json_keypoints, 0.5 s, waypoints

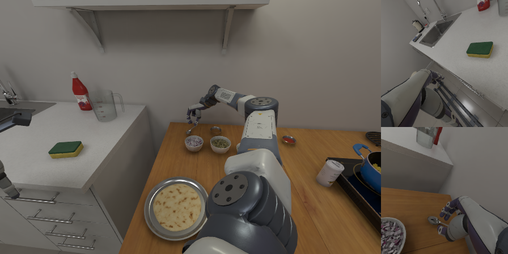R 426 -765 876, 7 17 -98, 98 -17 4, 19, tips 15 30 124, 24 64 125, 6 64 126, -10 40 66, -21 39 60. L 620 -84 1012, 0 0 -100, -100 0 0, 96, tips 15 12 123, 21 -106 124, 4 -106 125, -13 -107 122, -28 -104 102. Base. Head -63 33. Camera 91 -80 1343, 38 -75 -55, -89 -46 0
{"right": {"points": [418.0, -785.6, 994.0, 406.7, -761.8, 875.3, 445.0, -768.4, 876.7], "thumb": [15.2, 29.8, 124.4], "index": [23.7, 64.0, 125.3], "middle": [6.0, 63.5, 125.6], "ring": [-10.1, 40.3, 65.9], "little": [-21.4, 39.1, 59.7]}, "left": {"points": [619.9, -83.8, 1131.5, 561.8, -83.9, 1011.6, 677.8, -83.7, 1011.5], "thumb": [15.1, 12.0, 123.1], "index": [21.1, -105.7, 124.2], "middle": [4.0, -106.2, 125.3], "ring": [-12.5, -106.9, 121.6], "little": [-28.1, -104.4, 102.2]}, "base": [0.0, 0.0, 0.000], "head": [-1.098, 0.577]}

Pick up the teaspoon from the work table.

{"right": {"points": [423.9, -795.4, 984.6, 412.7, -771.8, 865.8, 451.2, -779.1, 867.3], "thumb": [15.1, 29.5, 124.4], "index": [23.7, 64.2, 125.4], "middle": [6.0, 63.2, 125.4], "ring": [-10.2, 40.4, 65.7], "little": [-20.9, 39.7, 59.9]}, "left": {"points": [619.5, -83.4, 1131.8, 561.4, -83.5, 1011.8, 677.4, -83.4, 1011.7]}, "base": [0.0, 0.1, 0.000]}
